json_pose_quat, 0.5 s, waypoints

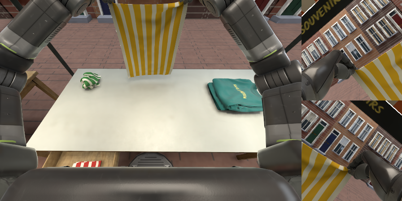R 662 -146 1349, 76 11 -64, 63 9 77, 0, tips 13 43 124, 22 50 126, 2 50 127, -13 47 122, -28 49 109. L 659 170 1350, 76 -10 -64, -63 8 -77, 0, tips 11 -43 123, 21 -47 124, 2 -48 126, -13 -47 122, -27 -49 109. Base. Head 0 54. Camera 68 0 1445, 58 0 -81, 0 -100 0
{"right": {"position": [0.662, -0.146, 1.349], "rotation": [0.278, 0.592, 0.685, 0.321], "gripper": 0.000, "thumb": [0.013, 0.043, 0.124], "index": [0.022, 0.050, 0.126], "middle": [0.002, 0.050, 0.127], "ring": [-0.013, 0.047, 0.122], "little": [-0.028, 0.049, 0.109]}, "left": {"position": [0.659, 0.170, 1.350], "rotation": [0.280, -0.596, 0.681, -0.320], "gripper": 0.000, "thumb": [0.011, -0.043, 0.123], "index": [0.021, -0.047, 0.124], "middle": [0.002, -0.048, 0.126], "ring": [-0.013, -0.047, 0.122], "little": [-0.027, -0.049, 0.109]}, "base": [0.000, 0.000, 0.000], "head": [0.001, 0.942]}

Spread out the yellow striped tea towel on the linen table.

{"right": {"position": [0.670, -0.145, 1.345], "rotation": [0.277, 0.592, 0.686, 0.320], "thumb": [0.019, 0.073, 0.109], "index": [0.019, 0.030, 0.117], "middle": [0.005, 0.038, 0.120], "little": [-0.028, 0.050, 0.109]}, "left": {"position": [0.666, 0.171, 1.346], "rotation": [0.278, -0.597, 0.681, -0.319], "thumb": [0.019, -0.072, 0.109], "index": [0.019, -0.031, 0.117], "middle": [0.005, -0.037, 0.120], "little": [-0.028, -0.049, 0.109]}, "head": [-0.001, 0.941]}
